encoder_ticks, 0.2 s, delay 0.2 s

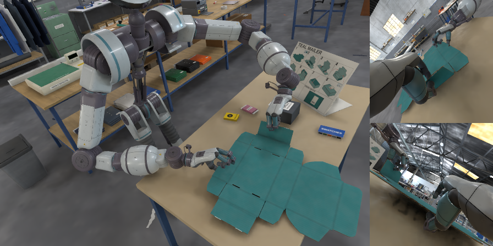R joints 12 33 -29 116 -53 -13 79, 606 -85 851, 71 33 -61, 57 24 79, 30, tips 24 23 134, 24 93 137, 8 54 93. L joints 80 58 -81 97 118 -42 -72, 674 195 895, 16 -21 -96, -9 97 -23, 0, tips 26 -47 133, 28 -65 134, 9 -56 79. Torso joints 515. Base. Camera 1049 -662 1673, -61 52 -60, 73 67 -17
2179,2429,1718,3364,1443,1898,2951,30,24,23,134,24,93,137,8,54,93,2954,2710,1131,3146,3391,1568,1228,0,26,-47,133,28,-65,134,9,-56,79,515,0,0,2048

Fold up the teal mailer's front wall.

2179,2428,1719,3364,1442,1898,2951,30,24,23,135,24,94,136,8,54,93,2932,2707,1137,3130,3394,1571,1203,0,26,-46,133,28,-67,134,9,-56,79,515,0,0,2048
